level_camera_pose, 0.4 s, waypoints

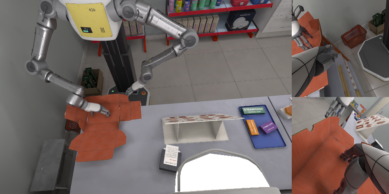R -424 1071 524, 3 99 -10, 100 -3 -1, 104, tips 9 -10 132, 25 112 135, 7 113 135, -11 114 131. L -128 1057 697, 18 98 2, 97 -18 16, 39, tips 30 -105 101, 29 -155 104, 5 -165 110, -18 -156 105. Base. Camera 1886, -6 85 52, 100 7 0
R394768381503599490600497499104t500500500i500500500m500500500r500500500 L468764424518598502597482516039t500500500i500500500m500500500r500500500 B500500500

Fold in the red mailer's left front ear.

R394770381502600491600498498092t501505501m499501501 L457757408517598501598483511039t500500501i501500500m500500499r499499500
